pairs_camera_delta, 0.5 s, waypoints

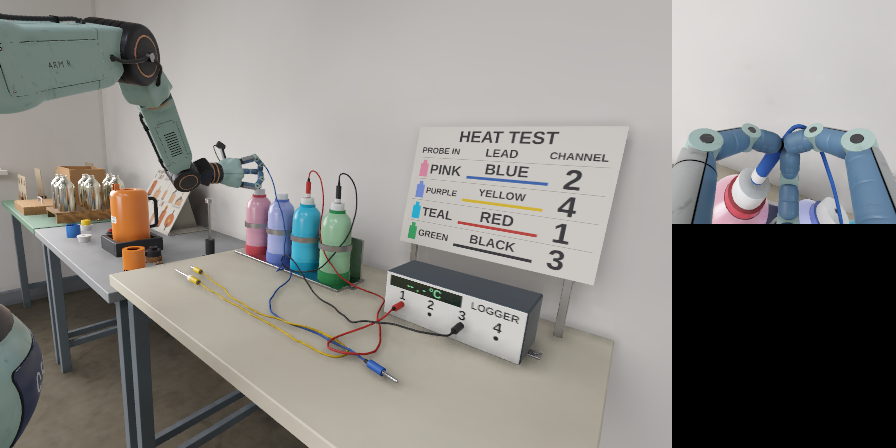R -236 -165 1105, 67 -13 73, 74 17 -65, 4, tips 0 -12 132, 9 4 132, -3 8 130. Base. Camera 345, 6 -98 -20

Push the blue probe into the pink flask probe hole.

position x=-1 y=+11 z=+5 rotation rx=-0.5 ry=-0.1 rz=+0.1 grip=-1 thumb thumb_x=+0 thumb_y=+0 thumb_z=+0 index index_x=-2 index_y=+0 index_z=+0 middle middle_x=-4 middle_y=-4 middle_z=+2 | base forward=+0 left=+0 turn_left=+0.0
